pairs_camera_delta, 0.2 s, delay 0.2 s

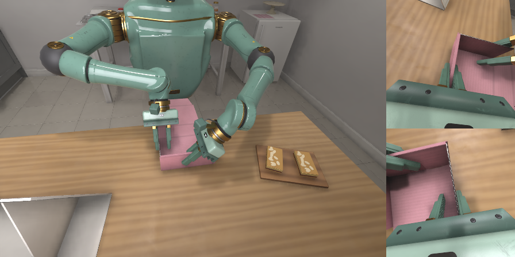R -102 58 635, 5 98 20, -97 9 -22, 28. L -22 94 570, -69 62 37, -21 -66 72, 7. Base. Camera 491, 5 -74 -67

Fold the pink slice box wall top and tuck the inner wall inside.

R: position x=-1 y=+5 z=+4 rotation rx=+0.6 ry=-0.5 rz=+0.4 | L: position x=-1 y=+8 z=+6 rotation rx=-0.3 ry=-2.2 rz=+0.9 grip=-1 | base forward=+0 left=+0 turn_left=+0.0
